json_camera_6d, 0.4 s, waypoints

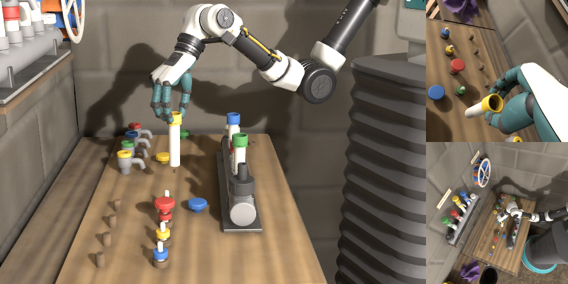R -87 -62 1207, -1 94 33, -69 23 -69, 25, tips 15 26 124, 24 66 126, 6 66 125, -10 43 56, -22 42 51. Base. Camera 552, 0 -94 -33
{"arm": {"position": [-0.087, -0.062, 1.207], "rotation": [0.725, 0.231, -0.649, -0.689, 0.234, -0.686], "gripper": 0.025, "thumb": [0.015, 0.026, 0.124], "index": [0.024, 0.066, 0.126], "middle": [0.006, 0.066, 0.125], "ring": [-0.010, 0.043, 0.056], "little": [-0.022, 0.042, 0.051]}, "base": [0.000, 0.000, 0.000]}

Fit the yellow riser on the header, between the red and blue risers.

{"arm": {"position": [-0.007, -0.101, 1.245], "rotation": [0.853, 0.168, -0.493, -0.521, 0.281, -0.806], "gripper": 0.010, "thumb": [0.017, 0.047, 0.118], "index": [0.022, 0.054, 0.123], "middle": [0.006, 0.057, 0.121], "ring": [-0.010, 0.043, 0.056], "little": [-0.022, 0.042, 0.051]}, "base": [0.000, 0.000, 0.000]}
